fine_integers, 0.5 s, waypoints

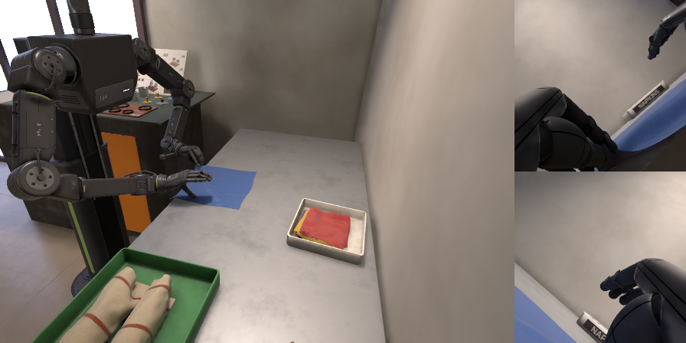R 455 -65 849, 75 31 -59, 55 22 81, 81, tips 13 -8 103, 18 89 104, 3 90 105, -11 90 102, -23 88 86. L 337 155 811, 72 -31 -62, -57 24 -79, 0, tips 12 -35 106, 18 -43 106, 2 -39 106, -11 -38 102, -23 -39 92. Base. Camera 852 -856 1383, -21 85 -48, 97 25 3
45460,-6490,84895,13570,20073,10260,8060,1319,-809,10333,1769,8897,10427,311,8964,10525,-1086,8976,10196,-2341,8792,8569,33698,15521,81125,-13572,20505,-9984,0,1170,-3488,10566,1814,-4275,10571,201,-3868,10565,-1062,-3799,10236,-2263,-3935,9184,0,0,0

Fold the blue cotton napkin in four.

45632,-6456,84934,13565,20059,10275,8060,1356,-881,10338,1761,8852,10441,316,8981,10523,-1081,8972,10200,-2310,8821,8572,33687,15511,81135,-13571,20505,-9981,0,1537,-6432,9288,1581,-2599,9816,401,-3169,10185,-1062,-3792,10236,-2308,-4008,9181,1,0,0
